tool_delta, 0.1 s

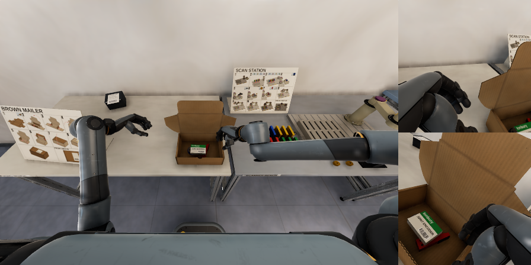R 111 540 367, -20 98 -7, -31 0 95, 36, tips 16 21 124, 26 73 125, 6 73 124, -15 73 121. L -247 477 400, 68 74 -1, -3 1 -100, 32, tips 17 -23 124, 26 -71 124, 6 -71 125, -15 -71 121. Base. Head 0 51. Camera 674, 0 78 63, 100 0 0

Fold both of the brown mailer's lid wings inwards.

R450484471496521502496t501502500i500497500m500499500r500498500 L510483502504508496501t500500500i500500500m500501500r500500500 E499500
